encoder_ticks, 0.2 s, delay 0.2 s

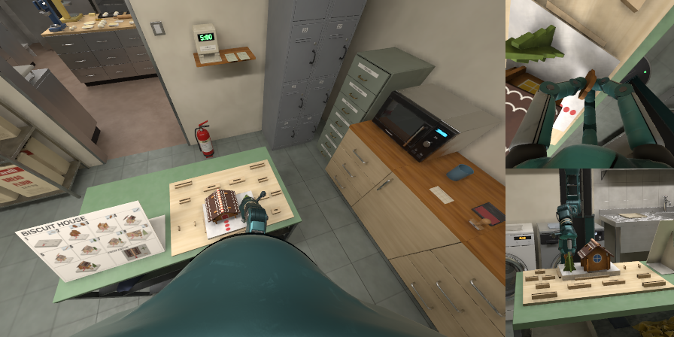R joints 4 -10 108 18 -57 154, 406 7 84, 8 1 -100, -95 -30 -8, 4, tips 0 -15 152, 7 4 151, -7 4 151. Torso joints 834. Base. Camera 103 -1 900, 59 -1 -81, -2 -100 0
2094,1937,3275,2247,1405,3799,4,0,-15,152,7,4,151,-7,4,151,834,0,0,2048

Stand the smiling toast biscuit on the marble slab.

2094,1939,3262,2249,1415,3796,0,-1,-4,147,5,-3,149,-2,-4,147,834,0,0,2048
